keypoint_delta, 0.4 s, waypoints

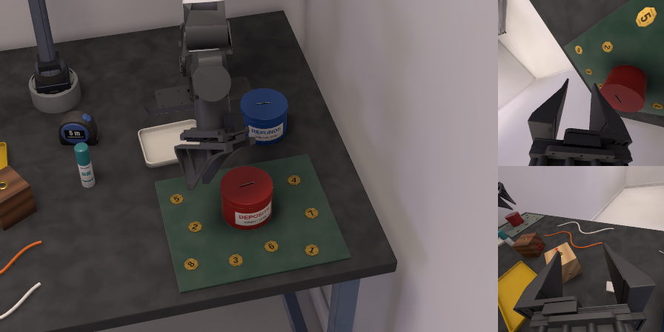R -704 1017 918, 77 22 -61, -62 3 -78, 75. L -90 1007 941, 8 82 -57, 52 45 72, 42. Camera 1136, 0 72 70, 100 0 0

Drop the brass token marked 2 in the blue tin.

L464524495553467479531497501
